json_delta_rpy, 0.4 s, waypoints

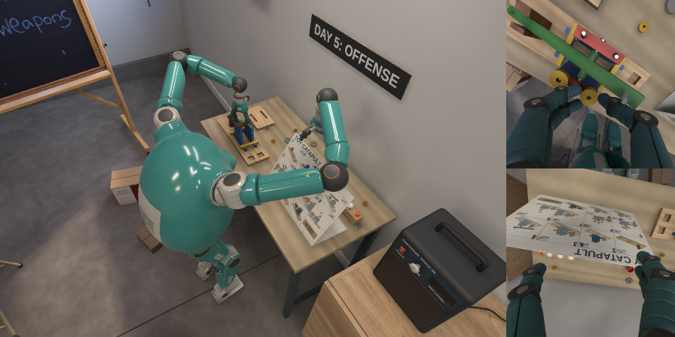R 453 -239 339, 0 0 -100, 0 100 0, 126, tips 0 -75 146, 12 74 147, -12 74 147. L 417 229 178, -1 3 -100, 30 -95 -3, 21, tips 0 19 144, 12 -20 146, -12 -18 146. Base. Camera -309 -760 1204, 42 51 -75, 77 -64 -1

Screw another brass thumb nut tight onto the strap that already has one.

{"right": {"position": {"x": 0.1, "y": -0.1, "z": -0.2}, "middle": {"middle_x": 0.0, "middle_y": -0.1, "middle_z": 0.0}}, "left": {"position": {"x": -0.3, "y": 0.0, "z": -0.9}, "rotation": {"roll": 0.0, "pitch": 0.0, "yaw": -24.4}, "grip": 0.02, "thumb": {"thumb_x": 0.0, "thumb_y": -10.0, "thumb_z": -2.7}, "index": {"index_x": 0.0, "index_y": 8.3, "index_z": -2.2}, "middle": {"middle_x": 0.0, "middle_y": 7.7, "middle_z": -1.7}}, "base": {"forward": -0.1, "left": 0.0, "turn_left": 0.0}}
